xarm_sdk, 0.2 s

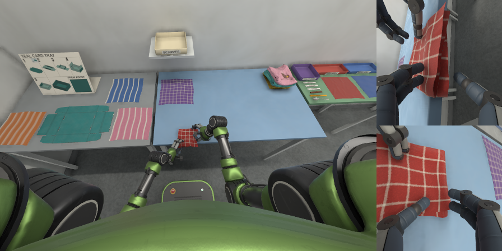R 488 -63 792, 47 51 -72, 84 -2 54, 30, tips 0 -24 146, 12 23 147, -12 23 146. L 413 32 748, 73 -53 -44, -51 1 -86, 48, tips 0 33 146, 12 -33 147, -12 -32 147. Base. Camera 96 -3 1608, 48 -2 -88, -4 -100 0
right.set_servo_cartesian([487.7, -62.9, 791.9, 143.2, -25.8, 106.9])
right.set_gripper_position(202)
right.move_thumb(0.0, -24.2, 145.7)
right.move_index(11.5, 22.9, 146.8)
right.move_middle(-11.5, 22.8, 146.3)
left.set_servo_cartesian([413.3, 32.4, 747.6, -117.3, -15.3, -118.1])
left.set_gripper_position(325)
left.move_thumb(0.0, 32.8, 145.9)
left.move_index(11.5, -32.8, 146.7)
left.move_middle(-11.5, -32.3, 146.5)
base.move(0.0, 0.0, 0.0)

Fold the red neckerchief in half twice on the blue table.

right.set_servo_cartesian([486.4, -62.8, 787.3, 143.2, -25.8, 106.9])
right.set_gripper_position(200)
right.move_thumb(0.0, -24.3, 145.8)
right.move_index(11.5, 22.8, 146.9)
right.move_middle(-11.5, 22.9, 146.3)
left.set_servo_cartesian([413.3, 32.2, 746.7, -117.4, -15.4, -118.1])
left.set_gripper_position(308)
left.move_thumb(0.0, 33.0, 145.9)
left.move_index(11.5, -32.9, 146.2)
left.move_middle(-11.5, -27.3, 146.1)
base.move(0.1, 0.0, 0.0)
